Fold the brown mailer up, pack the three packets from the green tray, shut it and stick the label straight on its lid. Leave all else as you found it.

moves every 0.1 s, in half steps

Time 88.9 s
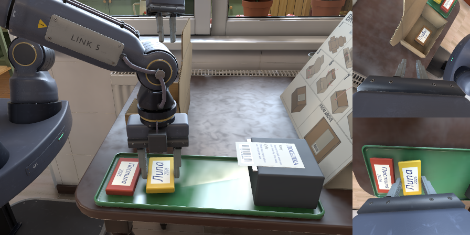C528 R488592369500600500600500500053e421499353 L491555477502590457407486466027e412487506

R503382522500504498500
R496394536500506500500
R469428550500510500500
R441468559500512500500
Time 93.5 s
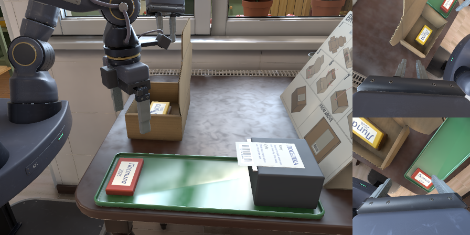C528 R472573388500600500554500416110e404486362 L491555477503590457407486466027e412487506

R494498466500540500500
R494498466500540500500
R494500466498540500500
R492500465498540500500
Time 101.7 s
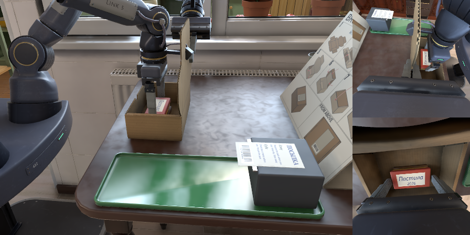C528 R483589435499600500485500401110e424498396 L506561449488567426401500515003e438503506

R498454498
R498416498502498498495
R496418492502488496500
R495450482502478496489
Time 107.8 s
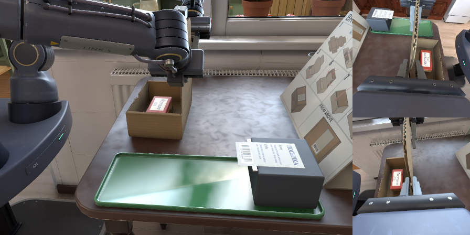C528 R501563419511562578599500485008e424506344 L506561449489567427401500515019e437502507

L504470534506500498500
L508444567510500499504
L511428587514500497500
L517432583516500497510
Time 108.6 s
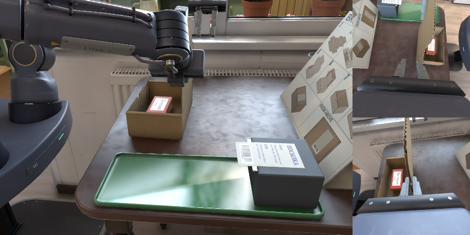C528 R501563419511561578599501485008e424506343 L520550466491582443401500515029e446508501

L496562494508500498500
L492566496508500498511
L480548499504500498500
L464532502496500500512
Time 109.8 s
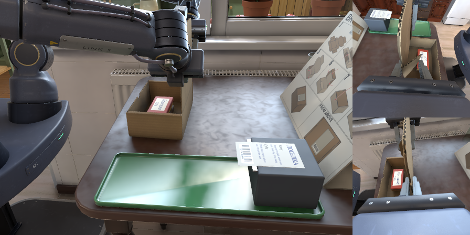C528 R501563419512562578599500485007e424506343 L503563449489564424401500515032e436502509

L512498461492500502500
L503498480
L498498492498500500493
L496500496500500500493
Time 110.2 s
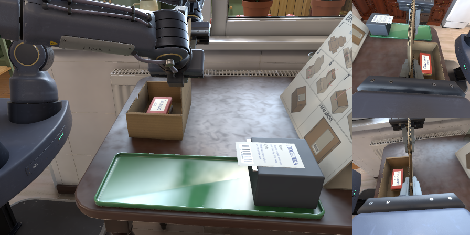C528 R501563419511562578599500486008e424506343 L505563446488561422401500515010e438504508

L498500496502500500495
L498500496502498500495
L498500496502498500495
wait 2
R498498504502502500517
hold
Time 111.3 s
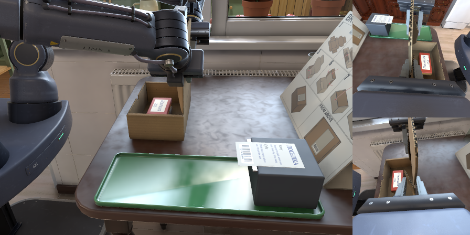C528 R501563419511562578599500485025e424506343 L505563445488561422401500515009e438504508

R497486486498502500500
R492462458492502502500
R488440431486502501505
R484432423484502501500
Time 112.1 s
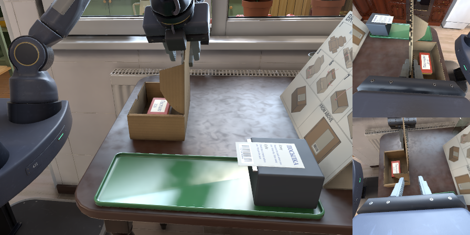C528 R504542401515578561598493484039e417498347 L505563445488561422401500515009e438504508

R552454507471502488500
R542470536474502491500
R530480566478502493500
R521490585484502497500
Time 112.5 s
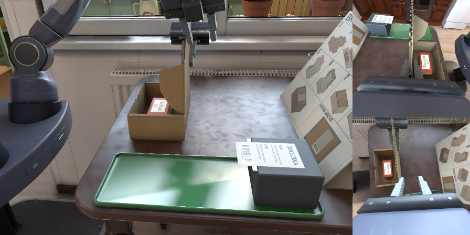C528 R512536410520586547598485484039e425499359 L505563445488561422401500515009e438504508

R517494597486502497500
R516496599488502497500
R503494580490502497500
R477492547494502502500
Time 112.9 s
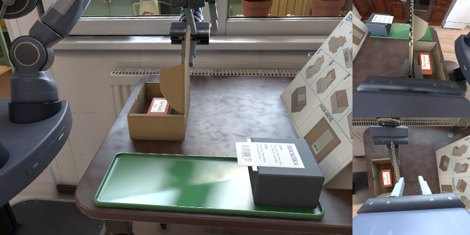C528 R514536428521589539597483485039e431503375 L505563445488561422401500515009e438504508

R457494518500502504500
R450504505503500510503
R450518507503500516503
R454530505503498520503
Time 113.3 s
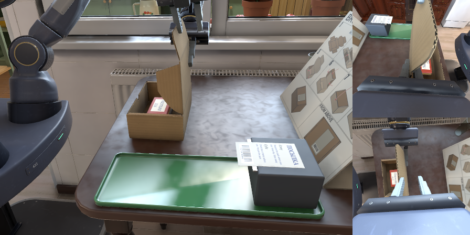C528 R505537430515590540598491483038e427498373 L504563446488561422401501516009e438504509

R460542506503498520500
R468554504501498516500 L502498498
R478556503499500510500
R486558501498500504500
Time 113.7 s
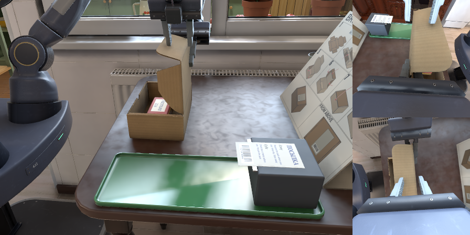C528 R500546431506591541599500484041e426498371 L505563445488561422401500516009e439504508

R492546502 L498498498502498500515
R494528500498500500500
hold
hold
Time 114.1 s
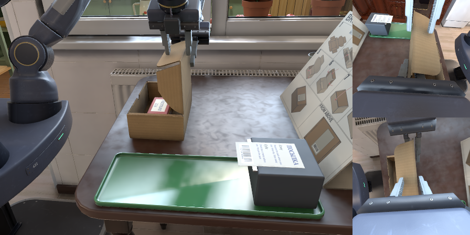C528 R499550431506591540599501484041e426498370 L505563445488562422401500516023e439504508

hold
L498498500500498500500
L501488512502498500500
L506464540508500498500e492490496
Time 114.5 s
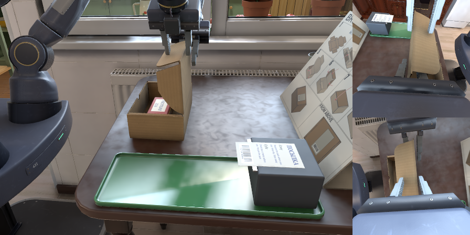C528 R499550431506591540599501484041e426498370 L505562447488563423401500515024e438504508

L508444567512502497505e488488495
L510434575514502497500
L502450570514500499515
L489486553516500499500
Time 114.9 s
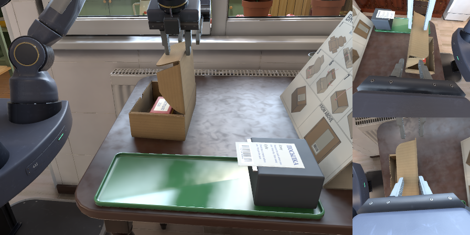C528 R499550431506591540599501484041e426498370 L507551462489570429401500516039e435502508

L472524540518502499517
L458556526518502497500
L451574517516500497520
L447582515518500497500
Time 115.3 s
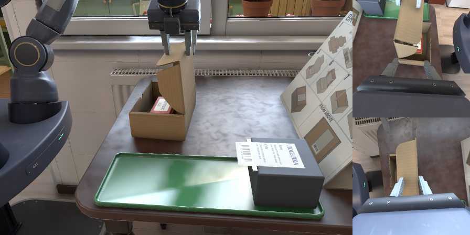C528 R499550431506591540599501484041e426498370 L498563467490578438401500516073e429498509

L454582505516500497505
L469582484510500499500
L481568473
L493536480
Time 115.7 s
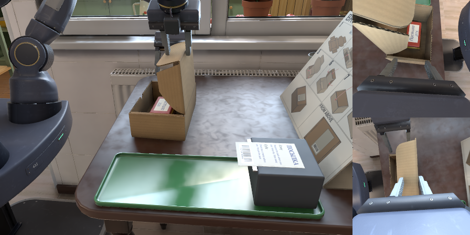C528 R499550431506591540599501484041e426498370 L493579464490582443401500516075e428497509

hold
hold
hold
hold
L512508495500504500500
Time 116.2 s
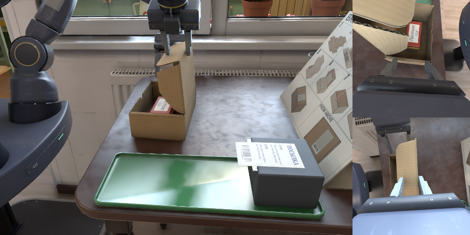C528 R499550431506591540599501484041e426498370 L493579464490582443401500516075e428497509

L523518491500508500500
L519526491
R496504500 L506524496
R482514501500504500500 L498516500
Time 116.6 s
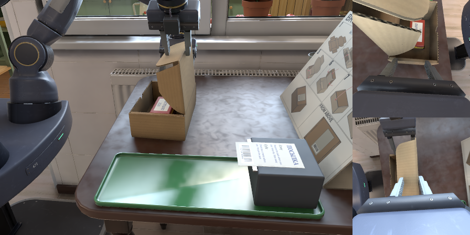C528 R498550431506591540599501483041e426498370 L496582463489581443402500520074e433500509

R468526504500506500500 L498514502502500500500
R460534506500506498500
R458534506498502494500
R458536506497500488500
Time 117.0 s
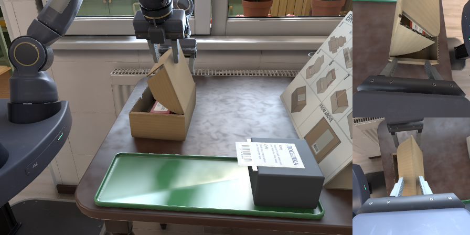C528 R490556432510591540598498480042e420494367 L497582463489581443402500520074e434501509

R462538506495500484500
R466540506495500478500
R470542504493500474500
R474546503494500472500
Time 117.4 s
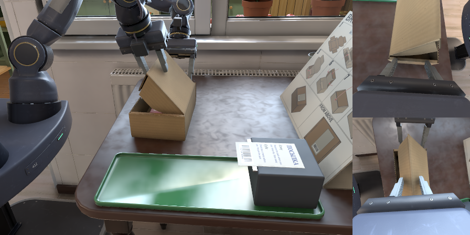C528 R484563434525590537596481481042e412489365 L497582463489581443402500520074e434501509

R478548501494500470500
R482550501493500474500
R482548501495500478503
R476538503497500488500
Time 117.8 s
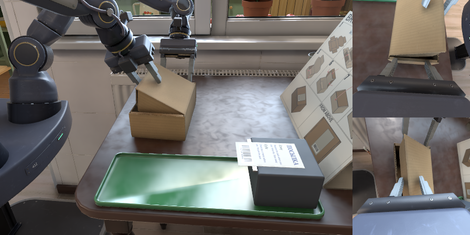C528 R480573435541585534591463482042e406486367 L497582463489581443402500520074e434501509

R470526504498500496507
R466520504
R468520504500500500515
R472524504
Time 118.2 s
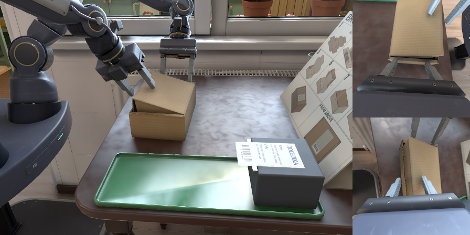C528 R474577436542584533591462482056e403484369 L497583463489581443402500520074e434501509

R476530505 L496512498
R482536503
R488534501
R494522500
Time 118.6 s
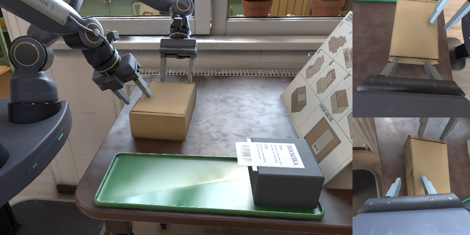C528 R471584436542585533591462482056e404484373 L497583463489581443402500520074e434501509

R496508500
hold
hold
R498454500e477492485
R498412494500500500494
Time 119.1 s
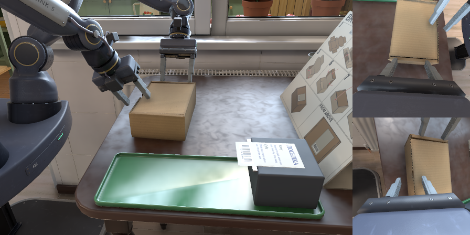C528 R471582436541585533591463482056e403484373 L497583463489581443402500520074e434501509

R498408466505496490500
R500442432507494480485 L496506502
R499470408510490470500 L499472512
R498482402512488469480 L501438524502498500497
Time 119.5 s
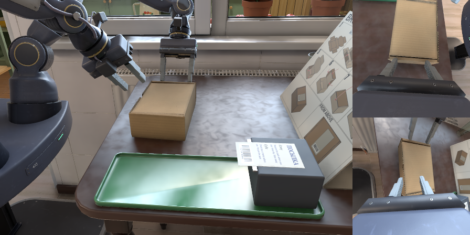C528 R471568425550578539587453484041e390482359 L497581464488582443402500520075e433500509

R497490416509490474500 L503432520502496500500
R497494444505494482500e470504464 L499460512502494500500
R498498466503496488500e481504479 L500486504502494502500
R498498468503496490500e485506475 L500490504502494502500
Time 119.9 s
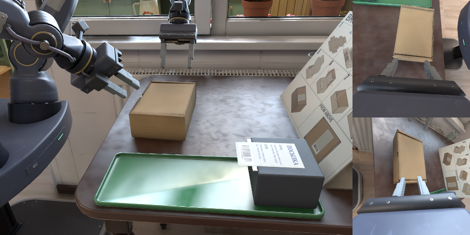C528 R470567412558568545580442485032e382483349 L497572467490582444401499516071e430497509

R500496466505496490500e488510467 L500488502502494502500
R498498466505496490500 L500486502502492502500
R500498464503498488497 L500488504502490502500
R517498447497504482500 L502490502504482506497
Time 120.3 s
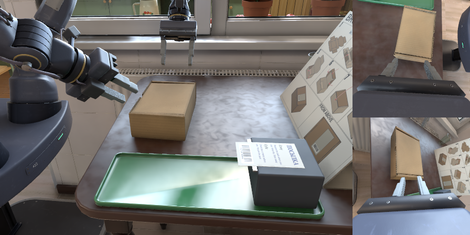C528 R470566405561563548576437485032e379485342 L498570468492583445401497511071e428496509

R534500432489510477500 L504494500506472508494
R550506429483518475500 L504494498507464510500
R560506433479522475497 L504494500507462510494
R562506437477524477500e539498518 L504494502507464510500
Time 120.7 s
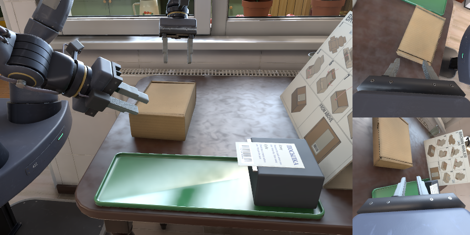C528 R480567392575555535563424485029e382487340 L499569468498585447401490488062e426494507

R562506433477526479500 L504496500507466510497
R562508431477528477500 L504496500507464510500
R562508435477528477500 L502494500507464510496
R562508435477528477497 L502494500509464511500
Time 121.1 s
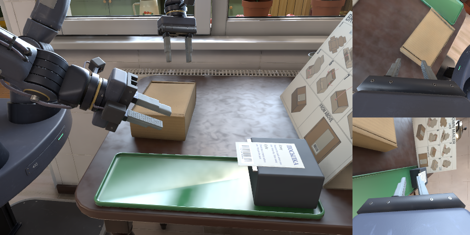C528 R493569379588546512548413488029e392489342 L500568468504588452409484463055e423492505

R562508437477526477500 L504494500509466511497
R565512442479524477500 L504494498507464510500
R571520448481520477500 L504494500507464510496
R580536462487512475500 L502494500507464510500
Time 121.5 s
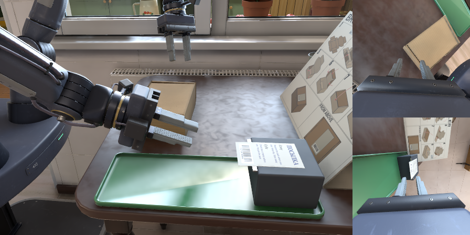C528 R507572367594532491532405495026e408495341 L501567468509591459422480440048e421490502

R581548481493506476500e601584480 L504496500507464510496
R552538493 L504496500507464510500
R520516499500500494500 L504494500509464511497
L502492500509464511500
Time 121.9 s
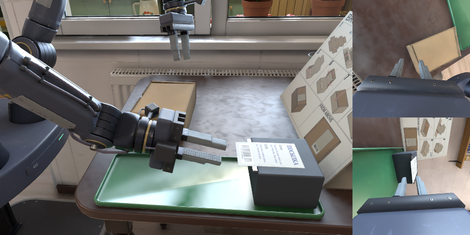C528 R518579364597522488521402498026e421507338 L502566468511594467442479421041e421489499

R498498500 L502494500507466510496
L504496500507464510500
L504496500507464510497
L504494498507464510500
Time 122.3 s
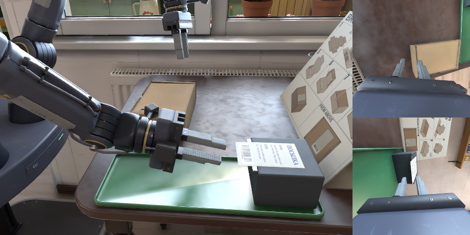C528 R518579364597521488521402497026e421507338 L503565468511596475465481408034e422488496

L504494500508468508500
L502496500506478506500
hold
hold
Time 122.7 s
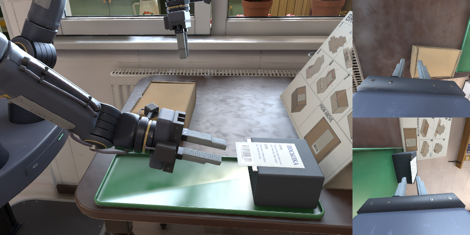C528 R518579364597521488521402497026e421507338 L504565468510598481482483403034e423488493

hold
hold
hold
R498498502
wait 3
R512498499500500500497
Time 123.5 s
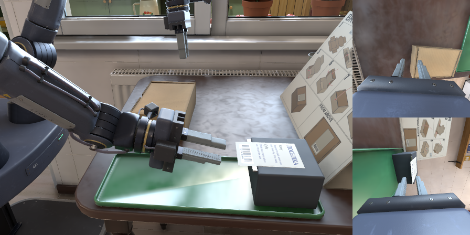C528 R518579364597522488521402497026e421507338 L504565468510598481481483403034e423488493

R526500497500500500495
R532502498
R532500498500500498495
R530500500
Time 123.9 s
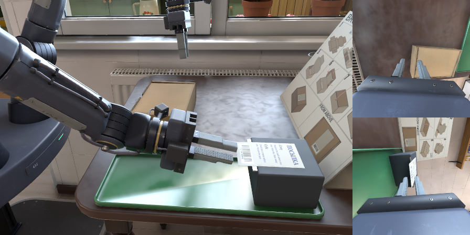C528 R524579364597521488521402497019e424509339 L504565468510598481481483403034e423488493

R528502500
R518500499
hold
hold
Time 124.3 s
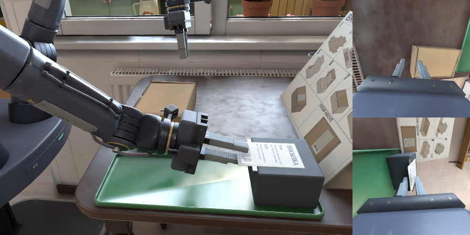C528 R529580364597521488521402497019e426511340 L504565468510598481481483403034e423488493

R498498500500500500481
hold
hold
hold
R498496500
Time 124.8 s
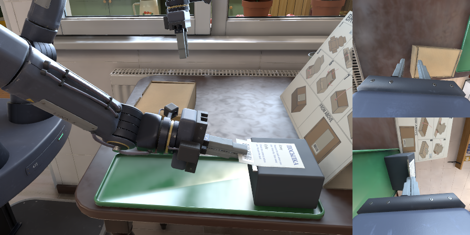C528 R529579364597520488520402497000e426510340 L504565468510598481481483403034e423488493

R500490500
R502472500
R504456500e482480503
R506454498e482480503
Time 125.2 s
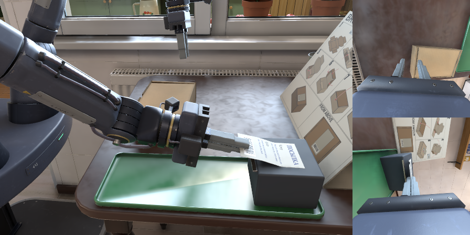C528 R529574364597521488521402497000e424508341 L504565468510598481481483403034e423488493

R500448498e476474505
R490444501e469466508
R450460507e456462502
R409482511e446462497
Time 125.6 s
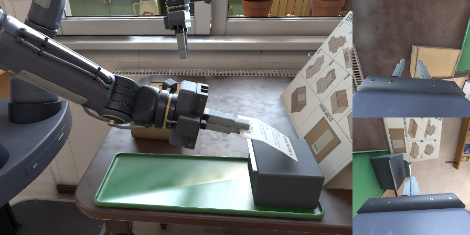C528 R526565364597521488521402497000e417501342 L504565468510598481481483403034e423488493

R387496514e442464497
R391500522e450468501
R411502553500502500500e479478517
R437502587e514490535
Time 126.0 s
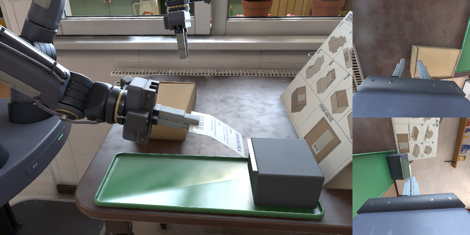C528 R505564369597521488521402497000e407494342 L504565468510598481481483403034e423488493

R454502606500504500500e537498546
R456502612e545504555
R454502608498504500500e547506559
R454502610500504500500e548508567
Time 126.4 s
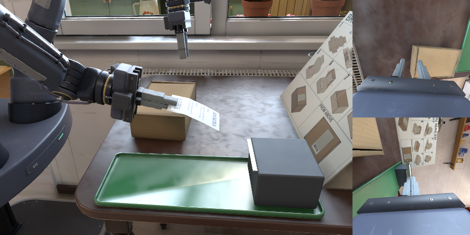C528 R496565391597521486521402497000e415494353 L504565468510598481481483403034e423488493

R454502606500504500500e546510573
R454500608500504500500e544512581
R456500606e539516586
R456502606500504500500e535518590
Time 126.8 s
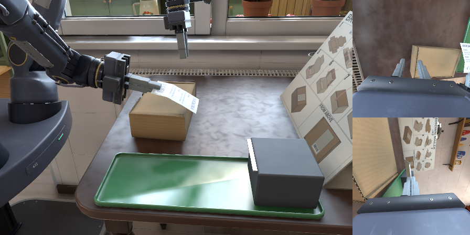C528 R487565413596521483521402496000e424497369 L504565468510598481481483403034e423488493

R456502606e529520594
R456500602500504500500e521522593
R470500564
R487500523
